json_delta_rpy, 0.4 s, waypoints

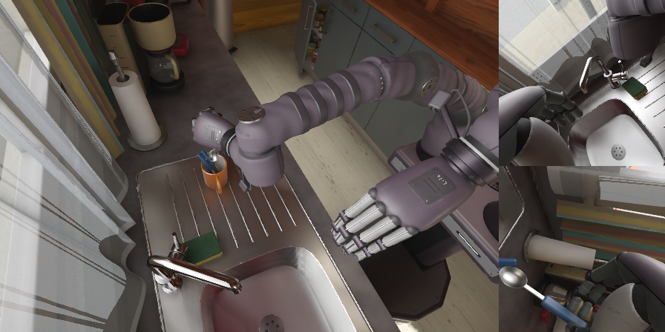R 742 -372 1114, -35 -81 -47, 89 -45 9, 8, tips 15 30 139, 24 53 140, 6 53 140, -9 37 57, -23 35 52. L 593 17 1208, 0 0 -100, -100 0 0, 114, tips 15 24 137, 21 -109 141, 4 -109 141, -13 -110 136, -28 -111 118. Camera 860 102 1608, -24 -53 -82, -92 38 3

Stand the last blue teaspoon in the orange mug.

{"right": {"position": {"x": 19.8, "y": 9.9, "z": 4.6}, "rotation": {"roll": -14.0, "pitch": 5.6, "yaw": 15.6}, "grip": 0.00, "thumb": {"thumb_x": 2.1, "thumb_y": 22.5, "thumb_z": -7.5}, "index": {"index_x": -2.4, "index_y": -10.7, "index_z": -5.1}, "middle": {"middle_x": -0.4, "middle_y": -11.7, "middle_z": -5.8}, "ring": {"ring_x": 0.0, "ring_y": 0.0, "ring_z": -0.1}, "little": {"little_x": 0.0, "little_y": 0.0, "little_z": -0.1}}, "left": {"position": {"x": 0.0, "y": 0.3, "z": -0.1}, "rotation": {"roll": -0.1, "pitch": -0.1, "yaw": 0.0}}}
